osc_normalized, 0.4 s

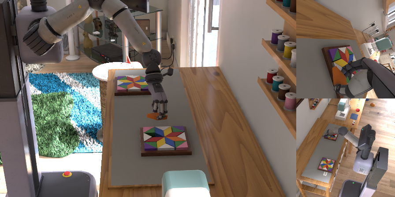R 504 -384 71, -15 1 -99, 33 -94 -6, 25, tips 13 19 105, 20 57 105, 6 57 105, -8 35 49. Base. Camera 405 -1820 839, 4 90 -44, 100 -5 -1

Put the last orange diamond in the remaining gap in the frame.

[-0.080, -0.333, -0.038, 0.010, 0.042, -0.363, 0.75, 0.000, 0.000, 0.000, 0.000, 0.000, 0.000, 0.000, 0.000, 0.000, 0.000, 0.000, 0.000, 0.000, 0.000, 0.000]
